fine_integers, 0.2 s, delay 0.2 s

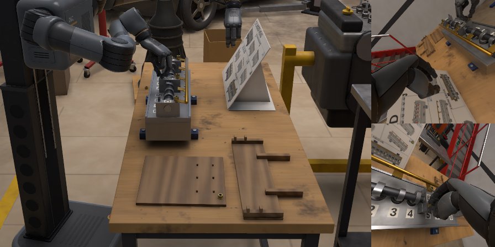R 415 53 188, 3 -10 -99, 98 -19 5, 3, tips 16 37 123, 24 57 124, 6 56 123, -14 43 56. L 620 340 235, 1 0 -100, -27 96 0, 20, tips 17 -29 123, 25 -65 125, 6 -65 124, -13 -40 67. Base. Camera 927 -1641 865, -21 87 -45, 97 24 0
41476,5327,18829,23500,19326,-572,322,1595,3678,12268,2443,5711,12361,560,5589,12322,-1355,4272,5643,62029,33983,23527,-4197,31049,35,2009,1700,-2859,12323,2518,-6537,12482,560,-6499,12441,-1310,-4016,6664,0,0,0

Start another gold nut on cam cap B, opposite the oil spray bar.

41583,5449,19093,23504,19311,-514,703,1580,3456,12276,2449,5981,12384,560,5849,12352,-1344,4276,5635,62024,34017,23506,-4196,31051,29,2042,1714,-2878,12328,2513,-6469,12415,560,-6442,12402,-1328,-4010,6603,5,0,-3
